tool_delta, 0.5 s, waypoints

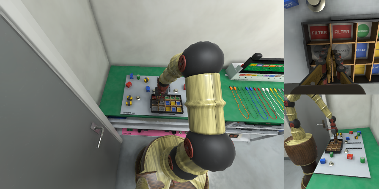R 143 837 470, 0 100 1, 100 0 -5, 2. Base. Camera 1736, 0 84 54, 100 0 0

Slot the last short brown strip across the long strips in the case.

R500500500500500500512 B500500500
